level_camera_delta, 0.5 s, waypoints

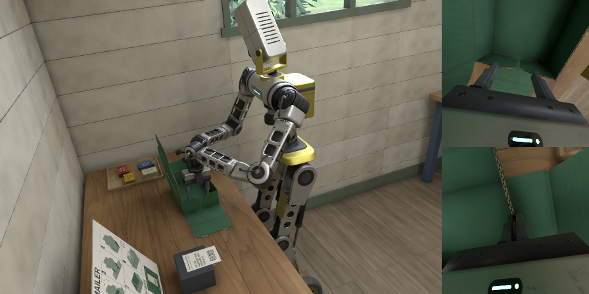R -262 874 1402, -43 90 -10, -37 -7 93, 6. L -181 805 1165, -6 100 -1, 93 6 36, 71. Base. Camera 892, -5 45 89, 99 10 0

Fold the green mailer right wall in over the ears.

R500516500503501502512 L503514499499500498502 B500500500
